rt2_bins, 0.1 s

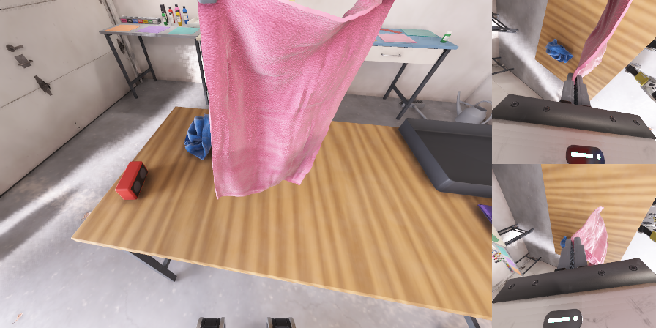R 422 -179 501, 42 5 -91, -90 -10 -42, 4. L 397 44 501, 42 5 -90, -90 -10 -43, 3. Base. Head 0 48. Camera 119 0 518, 67 0 -74, 0 -100 0

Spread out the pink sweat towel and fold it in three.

0 128 128 128 128 128 128 253 128 128 128 128 128 128 243 128 128 117 128 128
